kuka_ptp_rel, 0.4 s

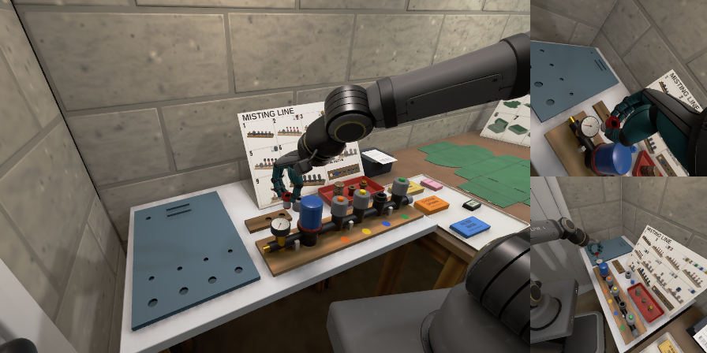R joints -102 -29 -50 132 -54 41 52, 332 236 998, 0 1 -100, 85 53 0, 18, tips 13 24 104, 20 54 105, 6 55 105. Torso joints 505. Camera -81 320 1283, 86 -8 -50, -11 -99 -3

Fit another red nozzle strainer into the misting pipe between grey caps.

PTP_REL {A1 9.26, A2 -14.91, A3 -4.90, A4 1.70, A5 -2.38, A6 4.53, A7 -16.54}
GRIP(3.3)
